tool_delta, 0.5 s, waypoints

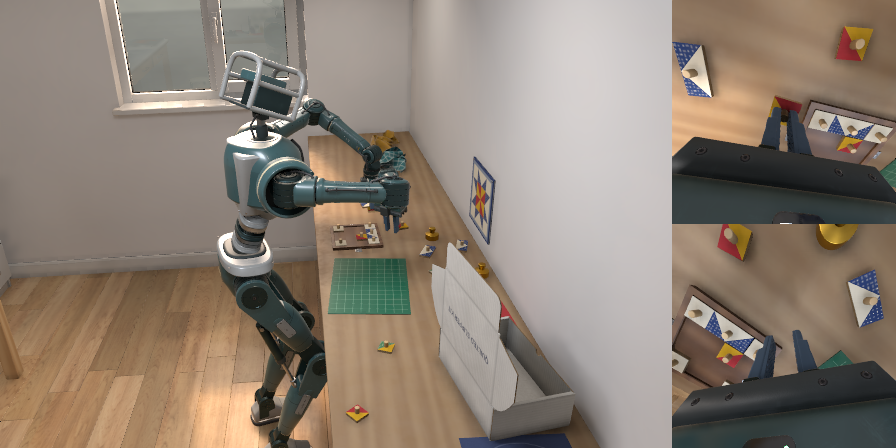R 173 956 1924, 8 99 13, 81 1 -59, 25. L 114 955 2133, 0 100 0, 9 0 -100, 10. Base. Camera 1026, -1 44 90, 100 3 0

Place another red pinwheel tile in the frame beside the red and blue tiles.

R517618508501485482500 L447600505500499494490 B500500500
